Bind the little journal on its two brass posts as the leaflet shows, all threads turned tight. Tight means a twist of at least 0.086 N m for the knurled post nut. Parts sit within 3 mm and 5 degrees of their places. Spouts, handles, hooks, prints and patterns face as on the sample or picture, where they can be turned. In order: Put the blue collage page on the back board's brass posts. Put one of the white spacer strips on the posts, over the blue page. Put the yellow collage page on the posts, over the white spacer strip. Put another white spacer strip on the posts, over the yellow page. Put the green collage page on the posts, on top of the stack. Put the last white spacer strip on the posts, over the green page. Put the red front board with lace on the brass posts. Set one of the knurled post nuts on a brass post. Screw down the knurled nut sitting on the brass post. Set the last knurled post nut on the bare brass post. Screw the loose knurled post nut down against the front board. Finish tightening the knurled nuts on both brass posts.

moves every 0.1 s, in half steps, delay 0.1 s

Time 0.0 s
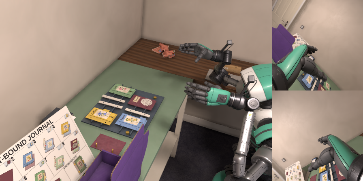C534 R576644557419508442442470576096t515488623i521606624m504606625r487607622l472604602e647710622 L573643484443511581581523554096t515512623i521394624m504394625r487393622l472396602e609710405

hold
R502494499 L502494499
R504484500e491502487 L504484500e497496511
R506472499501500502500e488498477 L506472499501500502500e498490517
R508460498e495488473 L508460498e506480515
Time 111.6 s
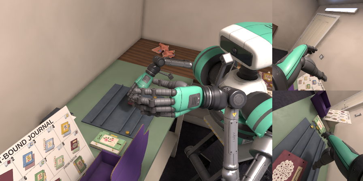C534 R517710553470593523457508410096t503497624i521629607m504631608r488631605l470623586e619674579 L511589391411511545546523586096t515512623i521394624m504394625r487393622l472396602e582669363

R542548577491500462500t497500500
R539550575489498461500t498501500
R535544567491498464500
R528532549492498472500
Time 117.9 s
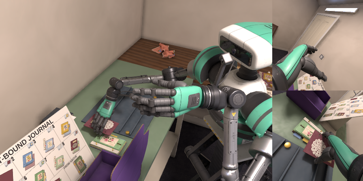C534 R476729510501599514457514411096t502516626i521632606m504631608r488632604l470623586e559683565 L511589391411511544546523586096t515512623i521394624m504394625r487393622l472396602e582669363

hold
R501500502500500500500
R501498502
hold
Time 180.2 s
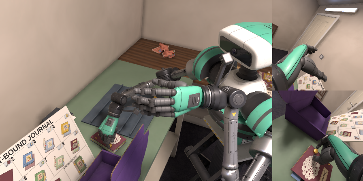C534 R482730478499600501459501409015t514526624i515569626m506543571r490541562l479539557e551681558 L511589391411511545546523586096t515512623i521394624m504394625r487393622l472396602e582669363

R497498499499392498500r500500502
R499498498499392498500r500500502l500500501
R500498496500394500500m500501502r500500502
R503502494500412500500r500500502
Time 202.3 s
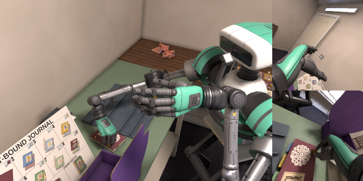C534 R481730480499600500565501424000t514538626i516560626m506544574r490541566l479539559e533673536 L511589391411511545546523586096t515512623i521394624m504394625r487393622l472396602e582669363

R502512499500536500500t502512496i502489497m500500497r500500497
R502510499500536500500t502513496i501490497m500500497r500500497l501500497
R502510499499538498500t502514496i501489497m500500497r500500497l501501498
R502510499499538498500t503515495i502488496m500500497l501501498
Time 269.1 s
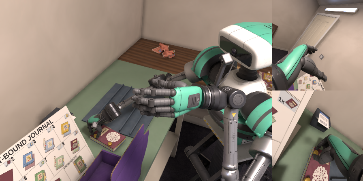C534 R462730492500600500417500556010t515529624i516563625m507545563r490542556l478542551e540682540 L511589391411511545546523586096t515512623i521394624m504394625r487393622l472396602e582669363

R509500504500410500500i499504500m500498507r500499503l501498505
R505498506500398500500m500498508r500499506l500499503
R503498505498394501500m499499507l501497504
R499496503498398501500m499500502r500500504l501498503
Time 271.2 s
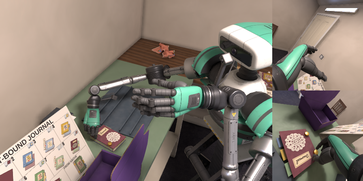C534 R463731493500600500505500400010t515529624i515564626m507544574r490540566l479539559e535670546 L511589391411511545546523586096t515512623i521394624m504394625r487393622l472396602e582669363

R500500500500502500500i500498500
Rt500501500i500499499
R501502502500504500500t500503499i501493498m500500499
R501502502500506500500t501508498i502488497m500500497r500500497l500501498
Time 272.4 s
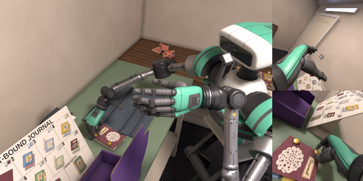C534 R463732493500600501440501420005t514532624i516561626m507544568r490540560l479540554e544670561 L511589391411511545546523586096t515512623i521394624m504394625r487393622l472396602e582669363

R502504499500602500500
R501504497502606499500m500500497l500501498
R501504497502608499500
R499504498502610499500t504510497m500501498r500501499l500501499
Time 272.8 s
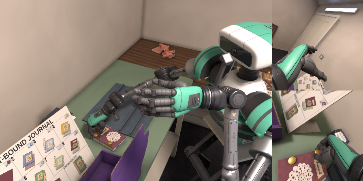C534 R463732492501600500401501485005t514533624i516560625m507544565r490541557l478541552e548680556 L511589391411511545546523586096t515512623i521394624m504394625r487393622l472396602e582669363

R496504497502606499500
R497504499502588499500
R499504498503566501500t504511497i501487496r499501499
R500504500502536499500
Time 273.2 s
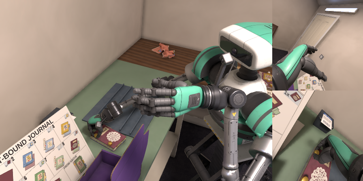C534 R462732492501600499416501554005t516532624i517559625m507545563r490542556l478542551e544687540 L511589391411511544546523586096t515512623i521394624m504394625r487393622l472396602e582669363

R502502499502514499500
R503502501t499510497i501491497r500501500
hold
Ri501492497
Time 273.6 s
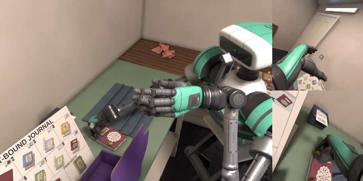C534 R462732492500600500426500567002t519533624i516556625m507545563r490543556l478542551e543687535 L511589391411511545546523586096t515512623i521394624m504394625r487393622l472396602e582669363

Rt499505499i500496499
R503500501500498500500t501500500i500500501r500499500
R503496501500496500500t500499500i500501500
R503490501500492500500t500498500i500501500
R504488503500480500500t500498500i500501499
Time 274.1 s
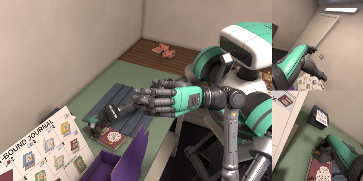C534 R462731492500600500424500565005t519532624i516558625m507545563r490542556l478542551e543687535 L511589391411511545546523586096t515512623i521394624m504394625r487393622l472396602e582669363

R505490502500462500500t500497500i500503500
R509496504500438500500t498494500i499509500m500500502r500499504l500499501e517486568
R513498504500412500500t497494500m500499507l501498505e524476589
R510498506500398500500t497497500m500499505r500497505l500498504e526466593
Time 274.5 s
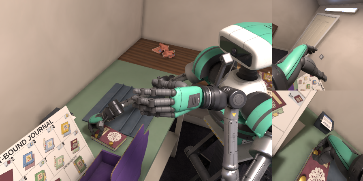C534 R463730492500600501410500544010t519528624i516562625m507545563r490542557l478542551e545686543 L511589391411511545546523586096t515512623i521394624m504394625r487393622l472396602e582669363

R506498503497392499500t498500500m499499507r500499505l501498504e521460579
R502498504497394499500m499500505r500500504l500499504
R499498503498396501500t499501500m500500505r500501504l501500504
R497498504498400501500r500500502e488460524
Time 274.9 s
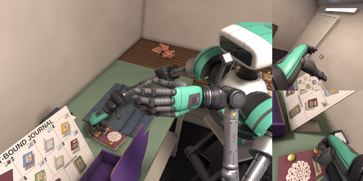C534 R465730494501600501407502463015t516526624i515568625m506543572r490540564l478539557e549678559 L511589391411511545546523586096t515512623i521394624m504394625r487393622l472396602e582669363

R497496504496404502500m500500502r500500502
R496496505498408501500
R496496500497404499500
R495498496497404499500
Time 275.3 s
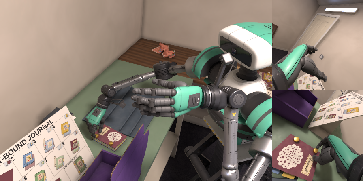C534 R464730494500600502451501413015t515526624i515569625m506543574r490540566l479539559e546673561 L511589391411511545546523586096t515512623i521394624m504394625r487393622l472396602e582669363

R499502494498416501500
R501506493498436501500
R501506497500464500500
hold
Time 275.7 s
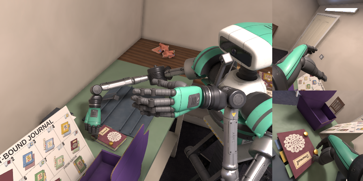C534 R464731493500600500503500400015t515526624i515568625m506543574r490540566l479539559e537673548 L511589391411511544546523586096t515512623i521394624m504394625r487393622l472396602e582669363

hold
hold
Rt500502500i500498500
Rt500504500i500496500
Ri500496500
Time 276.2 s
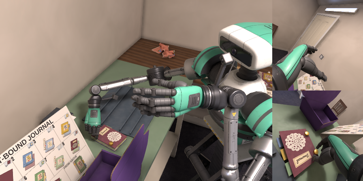C534 R464731493500600500505500400015t515526624i515568625m506543574r490540566l479539559e536672546 L511589391411511545546523586096t515512623i521394624m504394625r487393622l472396602e582669363

Rt500503500i500495500
R502500499500502500500t499503500i500495500
Ri500495500
R500500500500504500500t500503500i500501500
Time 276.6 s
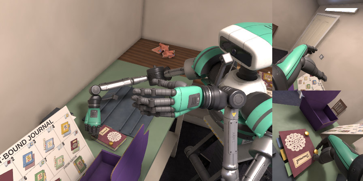C534 R464731493500600500505500400008t515530624i515563626m506543574r490540566l479539559e536672546 L511589391411511545546523586096t515512623i521394624m504394625r487393622l472396602e582669363

R499502503500508500500t501503499i501495498r500500499
R499504503500524500500t501508498i501490497m500500497r500500497l500500498
R500504504500542500500t501511497i502486496
R500504504501564502500m500500497r500500497l501500497
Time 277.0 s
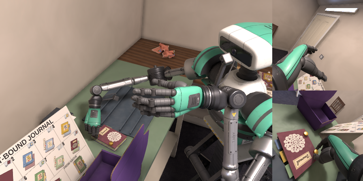C534 R464732493500600500496500400006t515532624i515562625m506544574r490540565l479539559e538673548 L511589391411511545546523586096t515512623i521394624m504394625r487393622l472396602e582669363

R501506506501584502500t501510497m500500497r500500497
R502504504500594500500m500500497r500500497l501501498
R503504501499594498500m500500497r500500497l500500498e534506534
R504506498500594500500m500500497r500500497l500500498
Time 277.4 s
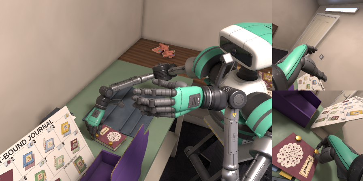C534 R464732493500600501445501416005t515533624i515562625m506544570r490540562l479540556e545674559 L511589391411511545546523586096t515512623i521394624m504394625r487393622l472396602e582669363

R502506499500596500500
R502504499500596500500m500500497r500501497l500501498
R501504497500598500500
R499504498502598499500m500500497l500501498
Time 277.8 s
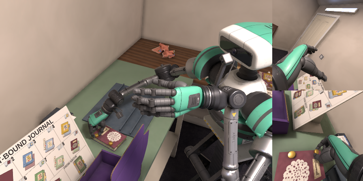C534 R464732493500600500405500468005t514533624i515562626m506544566r490540559l479540553e549678560 L511589391411511545546523586096t515512623i521394624m504394625r487393622l472396602e582669363

R497504499502594499500
R497504499503578501500t503509498m500501498r499501499l500501499
R497504499503558501500
R498504501502532499500
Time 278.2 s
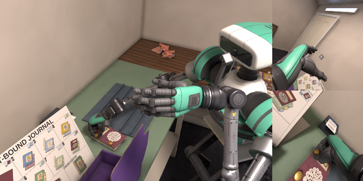C534 R463732493500600500405500531005t514532624i516561625m506544563r490541557l478541552e547685547 L511589391411511544546523586096t515512623i521394624m504394625r487393622l472396602e582669363

Rt503511496i502489496r500502499
hold
hold
R500502500t502509498i501492498
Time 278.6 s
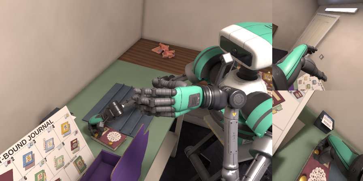C534 R463732493500600500410500544006t516532623i516560625m506545563r490543556l478542551e545686544 L511589391411511545546523586096t515512623i521394624m504394625r487393622l472396602e582669363

R500500500500498500500t500503500i500497500
R500494500500494500500t500499500i500501500r500499500
R502490499500488500500t500499500i500501500
R504490500500472500500t500498500i500501500
R505494502500450500500t500498500i500502500
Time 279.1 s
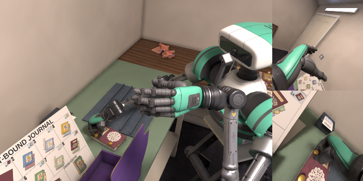C534 R463731493500600500408500538009t515530624i516562625m506545563r490542556l478542551e546686545 L511589391411511545546523586096t515512623i521394624m504394625r487393622l472396602e582669363

R506498503500422500500t500497500i500503499
R507498505500402500500t500498500
R505498506500396500500
R502498504500398500500e497448547
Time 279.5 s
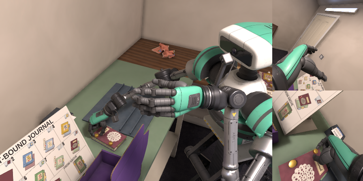C534 R464730494500600501402500481013t515527624i516567625m506545563r490542556l478542551e549681556 L511589391411511545546523586096t515512623i521394624m504394625r487393622l472396602e582669363

R499498503497402499500
R497496504497406499500i500498500
R497498504498408501500i500498500
R496498502498406501500
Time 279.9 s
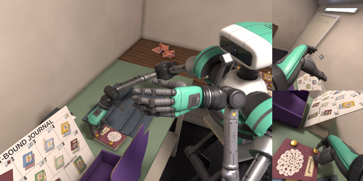C534 R464730494500600501436501423014t515527624i516567625m506545563r490542556l478542551e547673562 L511589391411511545546523586096t515512623i521394624m504394625r487393622l472396602e582669363

R497500499497404499500i500497500
R499502494497414499500
R501506493498432501500
R500506496501460502500
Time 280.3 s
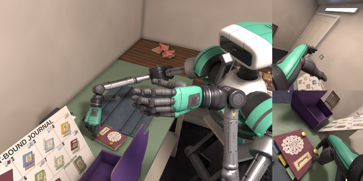C534 R464731494500600500493500400013t515527624i515565625m506545563r490542556l478542551e539673551 L511589391411511544546523586096t515512623i521394624m504394625r487393622l472396602e582669363

hold
Ri500502500m500500502r500499502l500499501
Rt500499500i500503500m500499507r500499506l500499503
Rt500501500i500499500m500499511r500498510l501498508
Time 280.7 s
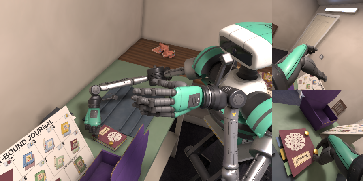C534 R464731494499600500505500400013t515527624i515565625m506545564r490542557l478541552e536672546 L511589391411511545546523586096t515512623i521394624m504394625r487393622l472396602e582669363

R502498499t500504500i500496500
R504498500i500496500
R503498501t500504500i500496500
Rt500503500i500498500
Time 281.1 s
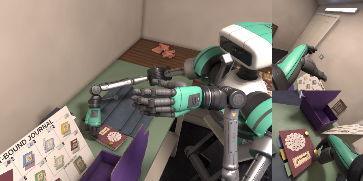C534 R464731493499600500505500400008t515530624i515564625m507544574r490540566l479539559e536672546 L511589391411511545546523586096t515512623i521394624m504394625r487393622l472396602e582669363

R500498500500502500500t500503500i499500500
Rt500501500i500497499
R500502500500504500500t500505499i501492498m500500499r500500498l500500499
R500502500500508500500t501510497i502487496m500500497r500500497l500500497
R501502502500522500500t501512496i502487496
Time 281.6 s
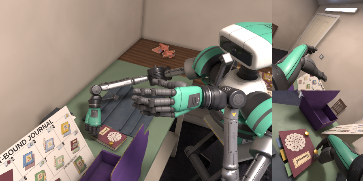C534 R464731493500600500503500400007t515531624i515563625m507544574r490540566l479539559e537673547 L511589391411511545546523586096t515512623i521394624m504394625r487393622l472396602e582669363

R500504504500538500500t501513496i502487496m500500497r500500497
R500504504500562500500m500500497r500500497l501501498
R501504506500582500500t501511497m500500497l501501498e539498563
R500504504500594500500m500500497r500500497l501501498
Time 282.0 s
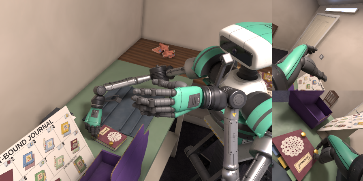C534 R464732493500600501477501403005t515533624i515562625m507544570r490540562l479540556e541674553 L511589391411511545546523586096t515512623i521394624m504394625r487393622l472396602e582669363

R501506502500596500500m500500497l500500498e535510536
R502506499500594500500m500500497r500501497l500500498
R502506499500596500500
R499504498500596500500t502511497m500500497r500501498l500501498
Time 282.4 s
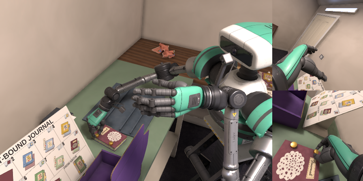C534 R464732493500600501422500438005t514533624i515562625m507544566r490540559l479540553e548675561 L511589391411511545546523586096t515512623i521394624m504394625r487393622l472396602e582669363

R499506498500596500500
R497506499500596500500
R497506499500596500500t503512496m500501499r499501499
R496506500502580499500
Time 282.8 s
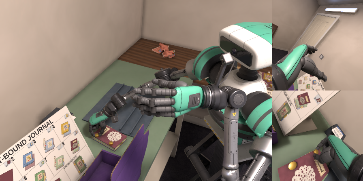C534 R464732493500600499400500501006t514532624i515561625m507544564r490541557l479541551e548682555 L511589391411511545546523586096t515512623i521394624m504394625r487393622l472396602e582669363

R496506500502560499500
R497504499502534499500i501489497r500502499
R498504501502514499500
R498504501
